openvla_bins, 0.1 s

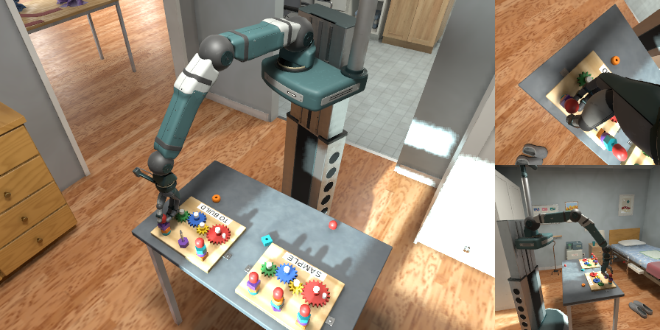R -284 180 1174, -30 94 16, 43 -2 90, 23, tips 13 27 123, 20 72 126, 3 57 122. Base. Camera 1020, -2 -74 -67

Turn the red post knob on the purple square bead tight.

128 123 123 128 128 128 159 128 126 129 129 133 127 128 132 128 128 128 128
